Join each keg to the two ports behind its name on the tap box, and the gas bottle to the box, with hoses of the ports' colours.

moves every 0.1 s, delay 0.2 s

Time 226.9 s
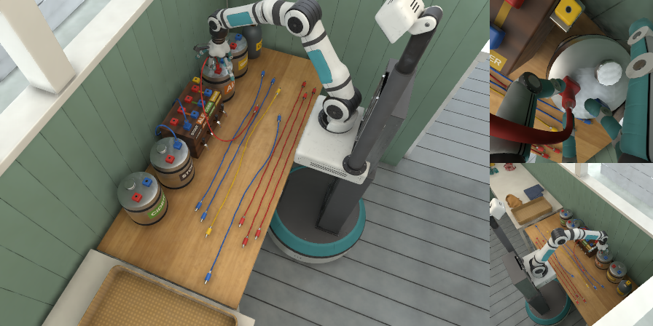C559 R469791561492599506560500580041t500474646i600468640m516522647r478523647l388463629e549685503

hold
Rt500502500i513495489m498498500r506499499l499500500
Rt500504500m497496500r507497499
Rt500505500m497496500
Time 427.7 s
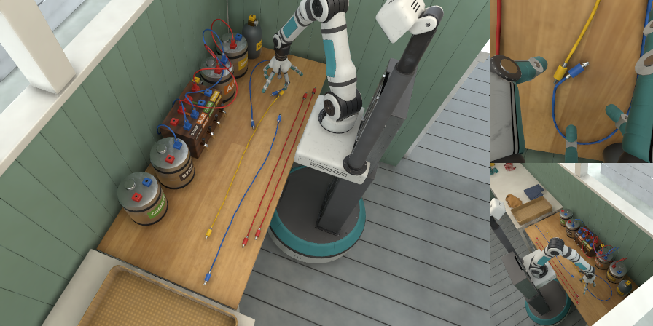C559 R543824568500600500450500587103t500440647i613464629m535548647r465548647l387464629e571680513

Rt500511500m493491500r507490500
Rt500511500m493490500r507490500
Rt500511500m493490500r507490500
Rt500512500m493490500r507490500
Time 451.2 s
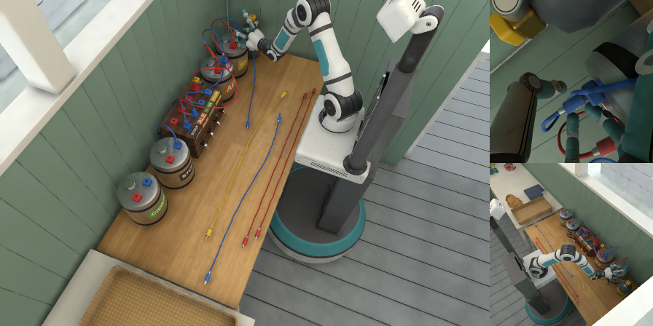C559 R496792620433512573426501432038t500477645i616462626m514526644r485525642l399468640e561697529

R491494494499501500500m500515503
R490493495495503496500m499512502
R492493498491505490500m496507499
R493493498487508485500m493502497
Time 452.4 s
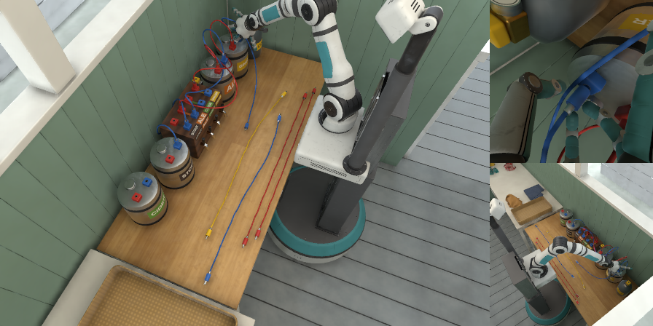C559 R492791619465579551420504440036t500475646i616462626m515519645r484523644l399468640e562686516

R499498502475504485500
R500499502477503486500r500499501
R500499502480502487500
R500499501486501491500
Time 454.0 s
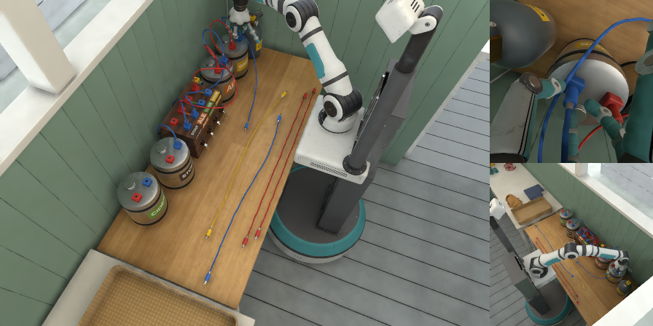C559 R493791617494599508417500444037t500474647i616462626m515522647r484522647l399468640e552703530

Rt500504500i497501503m498497500r502497500l488496489
Rt500506500m497496500r503496500
Ri497501503r503496500
Rt500506500m497496500r504495500
Rt500505500m497496500r503495500
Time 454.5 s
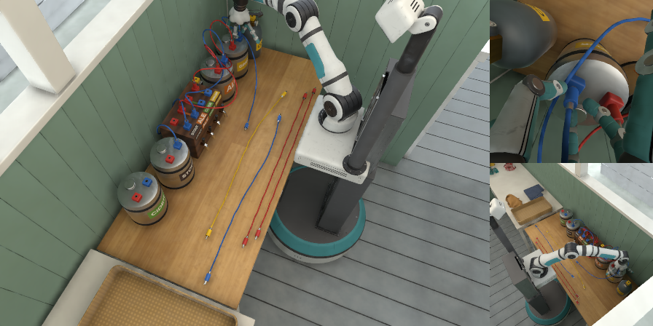C559 R493791617494599508417500444028t500479647i613463628m513519647r486519647l392465634e552703530

Rt500505500m497496500r504495500
Rt500501500m497496500r504495500
Rm497495499r504495499
Rt500499499m497495500r504495499
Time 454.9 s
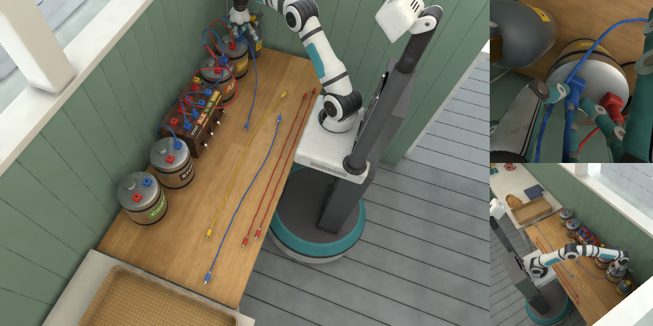C559 R493791617495599508417500444018t500483647i613463629m510514647r490513647l392465633e552703530

Rm497495500r504495499
Rm500500499r502497500
Rt500514493i498501502m493491493r506491493l497499497
Rt500528483i495502504m486481484r514482484l499499499
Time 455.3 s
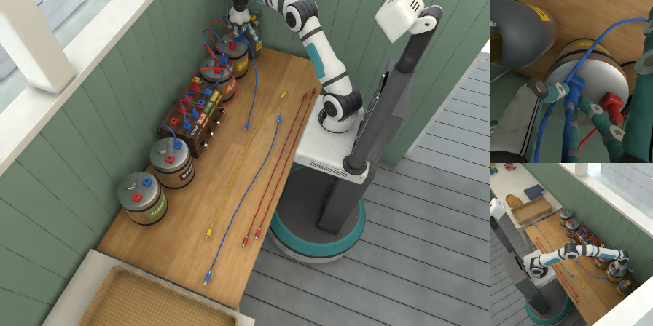C559 R493791617494599508417500444014t500481647i613463629m508511648r493509647l392465633e552703530

Rt500533476i494502505m483477479r517478478l503501502
Rt500527481i494502505m486480484r514481483l505501504
Ri494502505l505502504
Ri494502505l503501502
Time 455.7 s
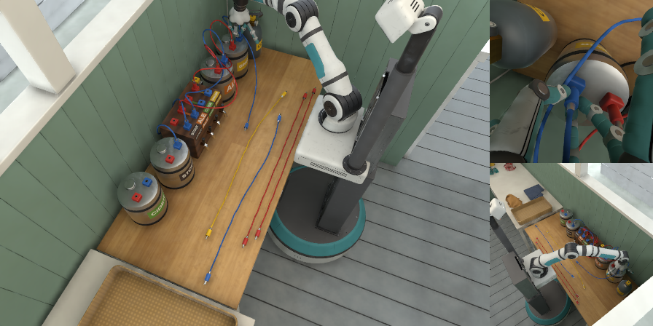C559 R493791617495600508417500444010t500485646i608465633m507511646r494509646l395466636e552703530

Ri494502504l502501501
Ri494502504
R501497498i494502504
Ri493502504l497499498
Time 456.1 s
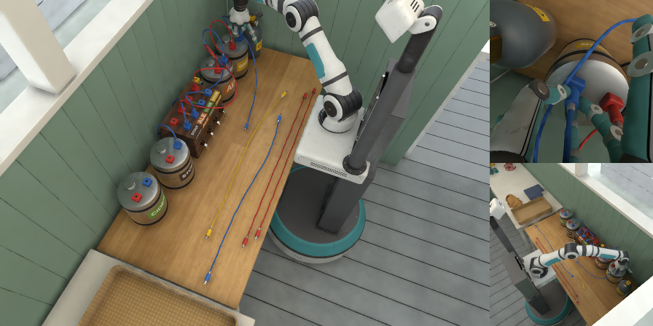C559 R493791617494599508417500444010t500485646i600468639m508511646r494508646l403469642e552703530

Ri493502504
hold
Ri496501502m486480484
hold
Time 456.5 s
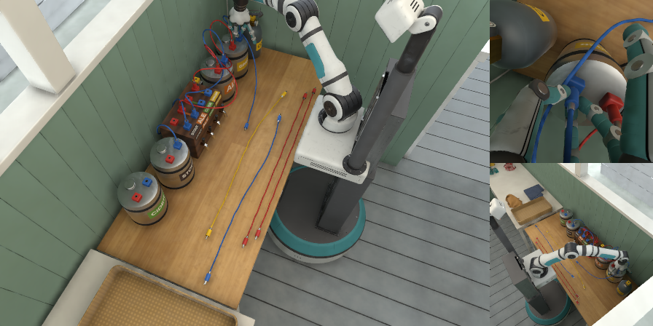C559 R493791617494599508417500444010t500485646i593470643m508511646r494509646l403469642e553703530

hold
Ri498501501
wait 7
Ri496501500
Ri484505505
Ri478507507l514504508
Ri478507506l521507511
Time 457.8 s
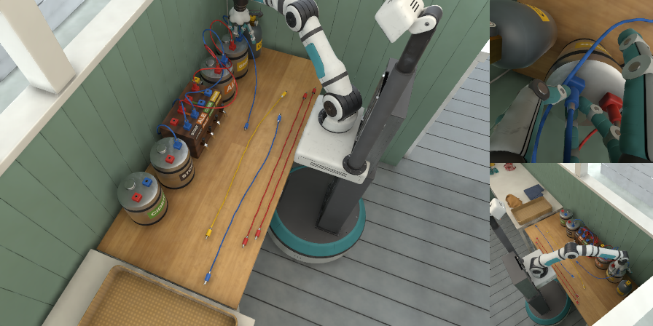C559 R493791617494599508417500444010t500485646i587472646m508511646r494509646l402468642e553703530

Ri477507504l521507510
Ri480506502
Ri484505500
Ri489504499
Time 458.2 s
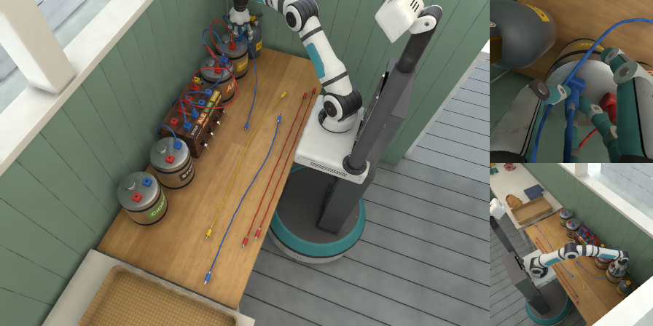C559 R493791617494599508417500444010t500485646i564479652m508511646r494509646l420474651e553703530

Ri492503498
hold
hold
R501487498
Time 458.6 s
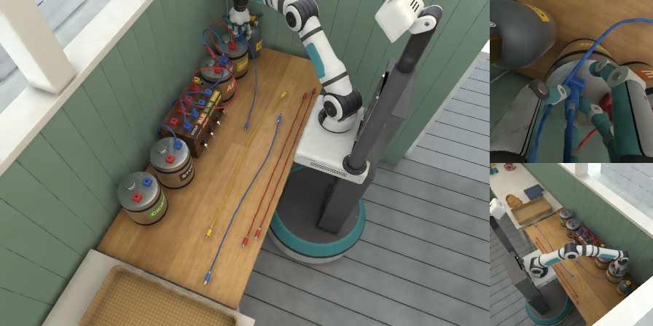C559 R493791617494599508417500444010t500485646i548484652m508511646r494509646l428477654e553703530

R501475498
R501458498
R502449496
R510447485499500499500
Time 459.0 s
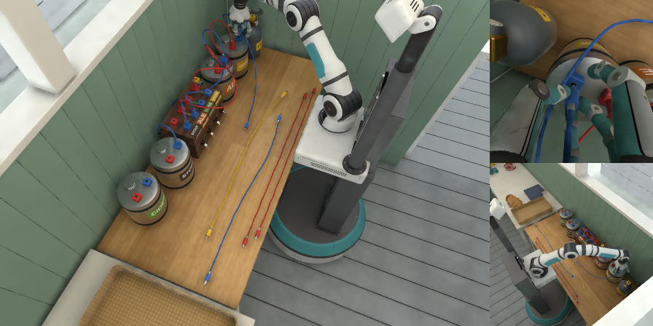C559 R493786617494599509417500444010t500485646i545485651m508511646r494509646l428477654e553701529

R521452470497501498500
R532466455496501498500
R539479445496501497500
R539488437495501497500
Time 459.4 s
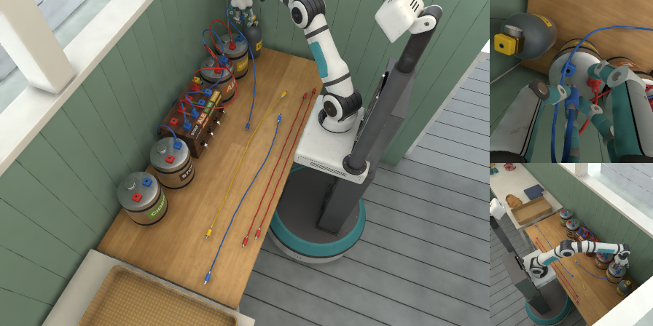C559 R497765611496600507417500445010t500485646i545485651m508511646r494509646l428477654e558692522

R532492433495500496500
R515495431495496496500
R496496430496492497500
R474498434497488498500
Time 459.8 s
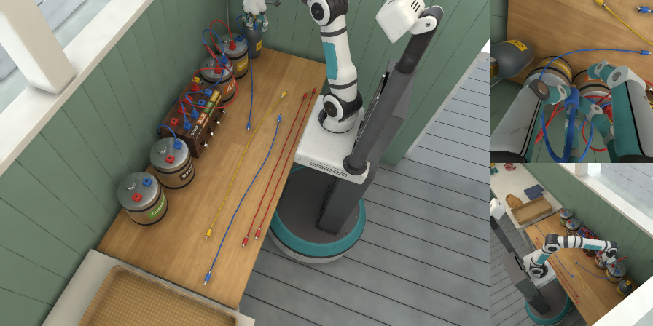C559 R513759582500600501417500445010t500485646i545485651m508511646r494509646l428477654e572674498

R459500441498486499500
R447502449500485500500
R442502454501485502500
R438503459501486503500
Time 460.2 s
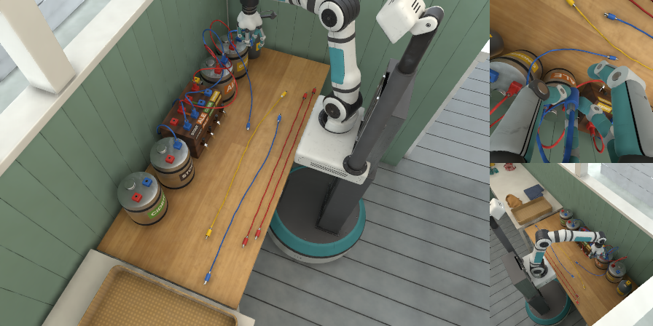C559 R501758555503600498428501431010t500485646i545485651m508511646r494509646l428477654e571671489

R437504462501487503500
R437506463501488503500
R440511465500489503500
R455526473500492503500
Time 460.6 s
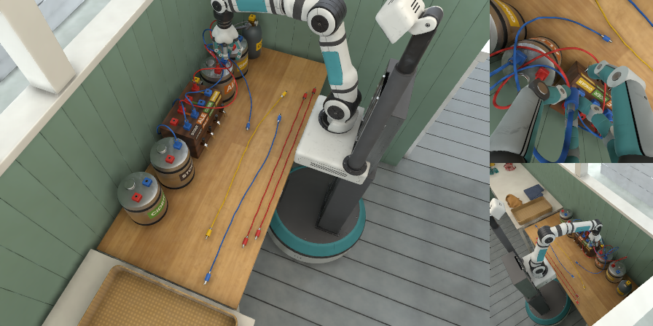C559 R474760539500600501443501418010t500485646i545485651m508511646r494509646l428477654e558676489

R472541484500495503500
R488546493499498503500
R497542498
R501533501
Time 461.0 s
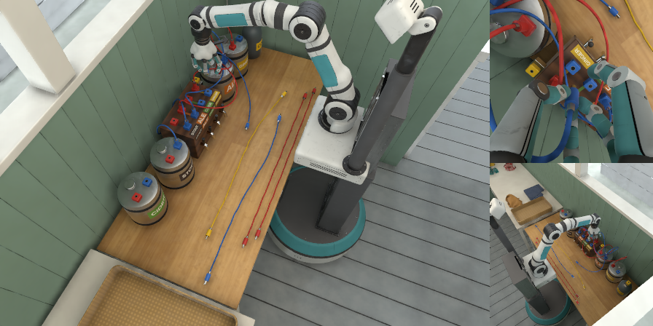C559 R457770529498600502451500413010t500485646i545485651m507511646r494509646l428477654e549680489

R502524501
R501513501
hold
hold
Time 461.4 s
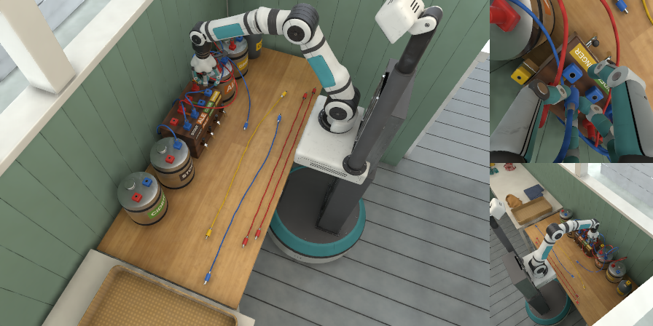C559 R456785528496600500452499413010t500485646i545485651m507511646r494509646l428477654e545683491

hold
hold
hold
R502500502
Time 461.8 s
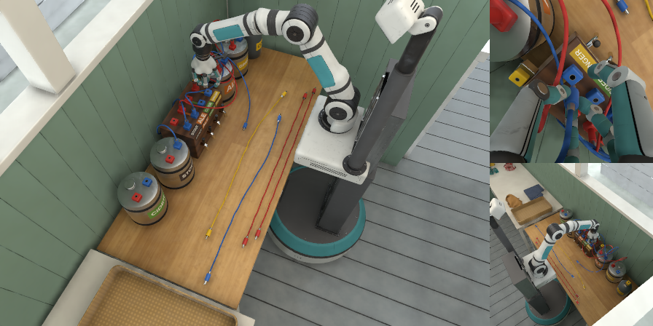C559 R456786528496600501451499413010t500485646i545485651m507511646r494509646l428477654e545684491

hold
R501500502
R501500501
hold
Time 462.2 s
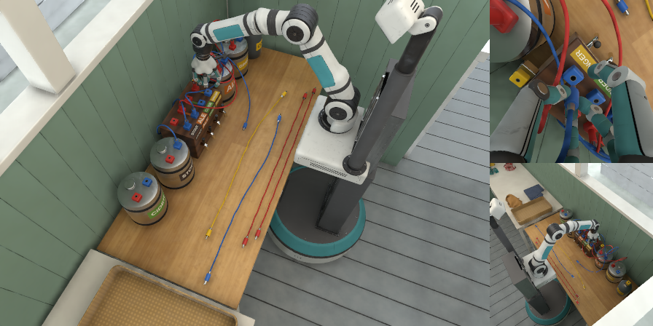C559 R456786529496600501452499413010t500485646i545485651m507511646r494509646l428477654e545684491

hold
R501500500
R502507499502500500500
R503514498505500501500
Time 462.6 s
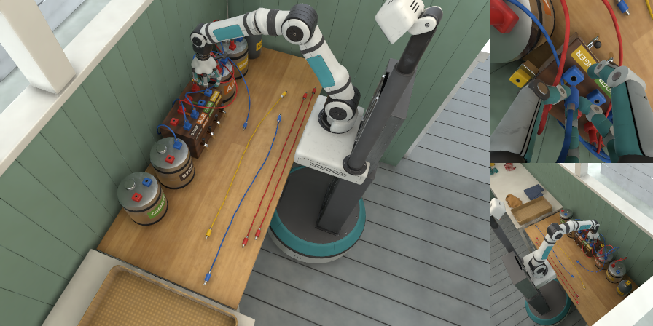C559 R456786529496600501452499413010t500485646i545485651m507511646r494509646l428477654e545684491

R502514499
R502510500
R502507501
R502505501
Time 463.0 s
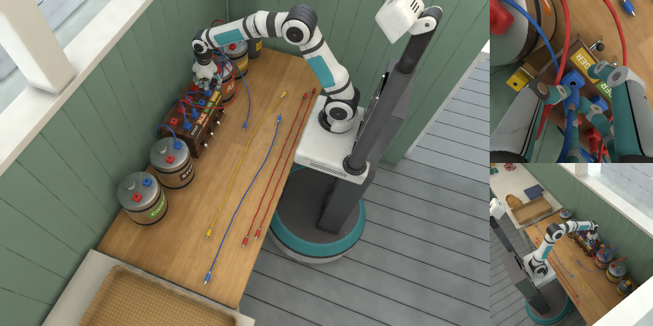C559 R456791528495600505451502413010t500485646i545485651m507511646r494509646l428477654e544684491

R502504501
R501504501
hold
hold
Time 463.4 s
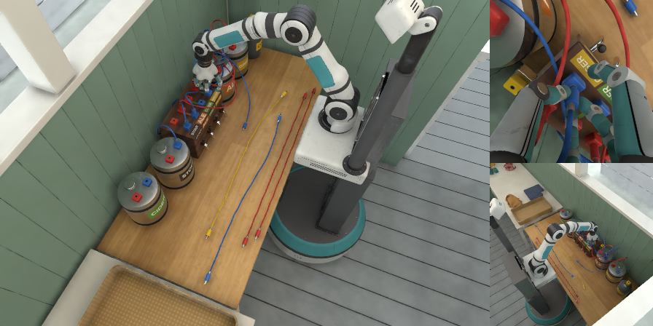C559 R456794529495600505451502413010t500485646i545485651m507511646r494509646l428477654e544684491

R502502500
hold
R502503500
R502508500
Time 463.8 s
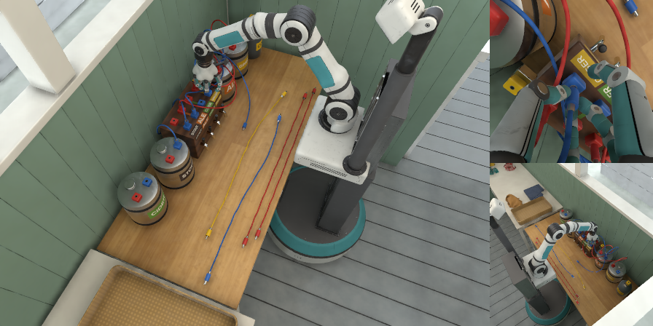C559 R456794529495600505451502413010t500485646i545485651m507511646r494509646l428477654e543685491

R502514500
R502519500
R502520500
R502520500i494502497
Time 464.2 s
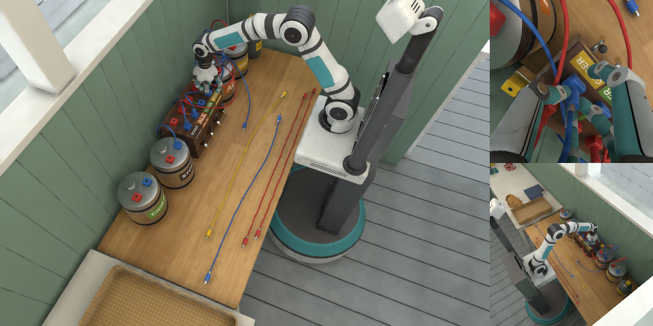C559 R456796529495600505451502413010t500485645i545485651m507511646r494509646l428477654e542685491

R501515500
R502510500i494502497
R502506500i496501498
R502502500
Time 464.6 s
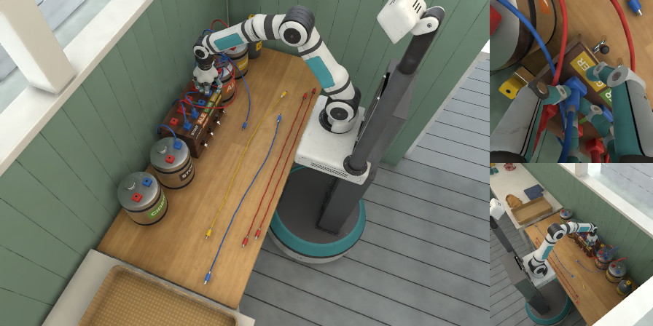C559 R456797529494600506451502413009t500485645i540487648m506511645r494508645l427477654e542686492

R502498500
R502498500
hold
hold
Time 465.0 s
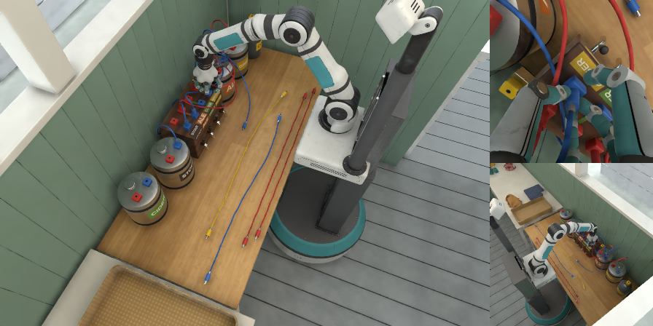C559 R456797529495600505451502413010t500485645i537488647m507512646r494508645l427477654e542685491

hold
hold
R502498500
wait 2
Rt500496497i498501500m506508500r494508500l491497497
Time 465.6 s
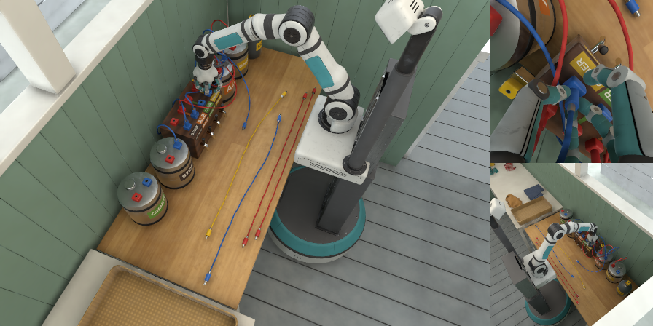C559 R456797529495600505451502413010t500485645i537488647m506512646r494508646l427477654e543685491

Rt500487496l500499500
Rr494508500l501500500
R501498500t500485497m506508499r494508499
Rt500486503m507508499r494508499l504502501
Rt500490505m508510500r493510500l506502501
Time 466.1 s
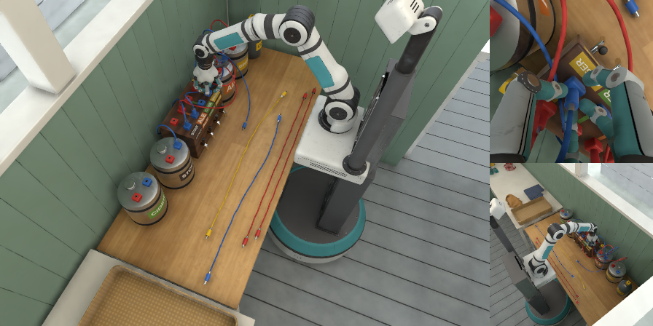C559 R457796528495600505451502413026t500476641i535488647m511518646r489515645l426476653e543685491

Rt500495506m508508502r492511502l507503501
Rl507502501
Rl507502500
Rr499502501l507502500
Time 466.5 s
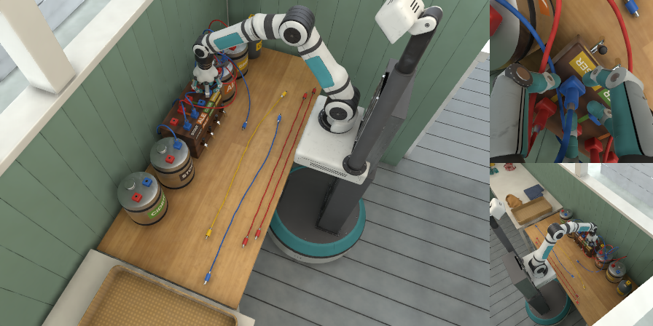C559 R456796528495600505451502413053t500464646i535489647m520528646r481526645l434478655e543685491

Rl507503500
Rl507503499
Rl507503499
Rl507502499
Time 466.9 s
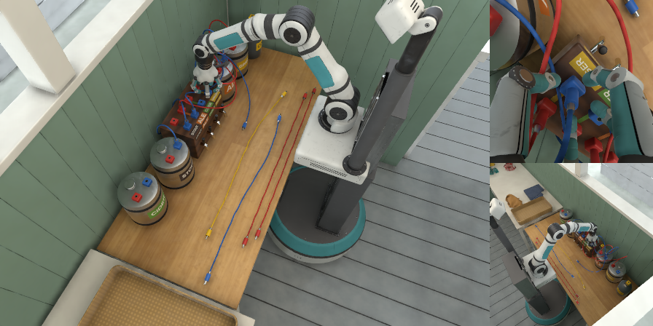C559 R456796528495600505451502413056t500464646i535489647m521529647r479529646l442481655e543685491

Rl507502498
R501500501l507502498
Rl507503498
Rl507503497
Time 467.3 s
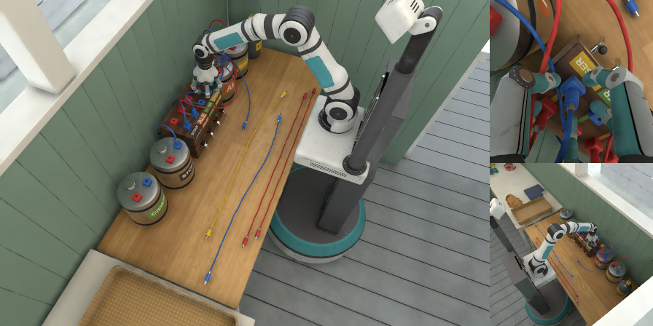C559 R456796528495600505451502413056t500464646i535489647m522529647r479529646l451484653e543685491

Rl507503497
Rl506502497
R501492500l506502497
R501479500
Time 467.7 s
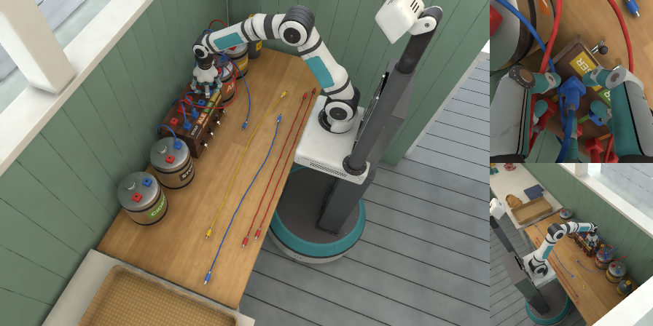C559 R456797529495600505451502413056t500464646i535489647m522529647r479529646l459487650e542685491

R501464501l503501498
R501453501
R501450501
R501451500
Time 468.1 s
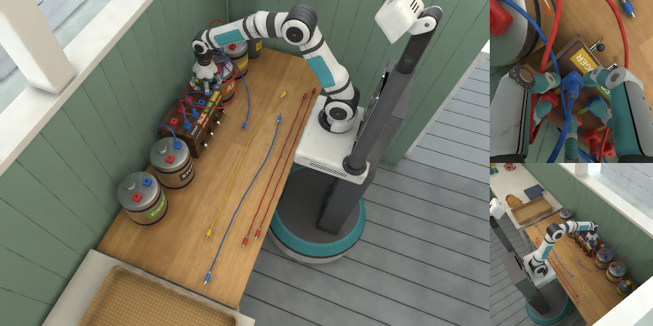C559 R456789529495600505451502413056t500464647i535489647m522529647r479529646l465488647e545683490

R501462500
R502479500
hold
R501499501
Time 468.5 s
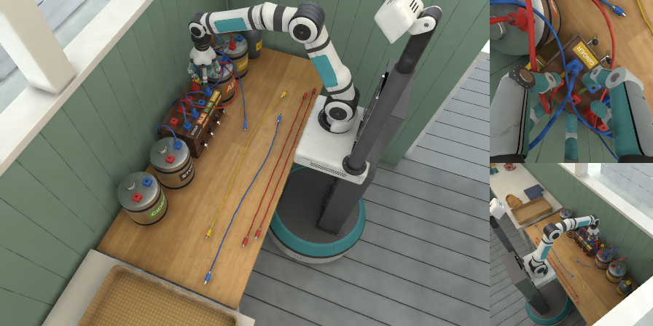C559 R456770529496600505451502413056t500464647i535489647m522529647r479529646l462487648e550679488

hold
hold
hold
R502499500
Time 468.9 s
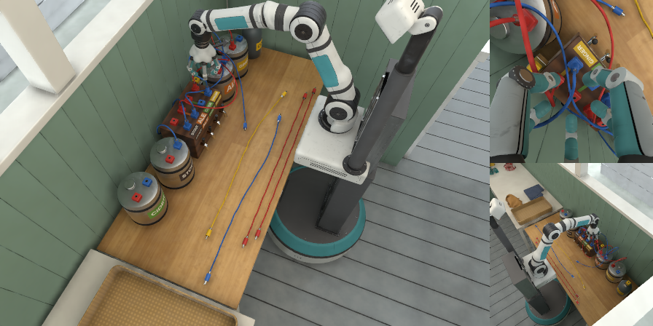C559 R456769529495600505451502413057t500464647i535489647m522529647r479529646l464488647e550679488

hold
R501493500
R501484500
R511477497499505500500
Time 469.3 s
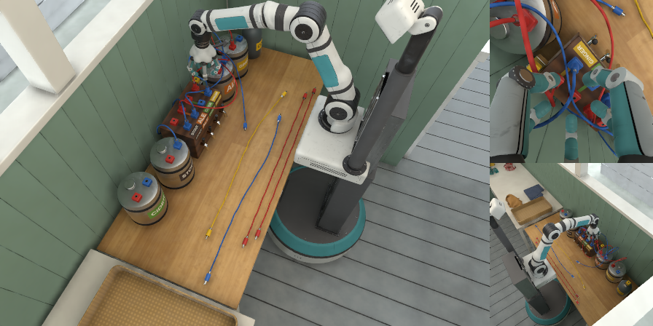C559 R456769529495600505451502413057t500464647i535489647m522529647r479529646l464488647e551679488

R526474493498512499500
R545479488497521499500
R562489484496530498500
R572500481496536497500
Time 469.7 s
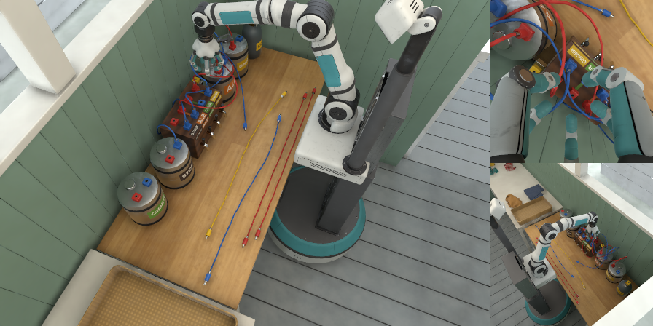C559 R466759525497600503437500422057t500464647i535489647m522529647r479529646l465488646e560674485

R575509480497539496500
R570523481498539495500
R562538484498538495500
R545555490499533496500
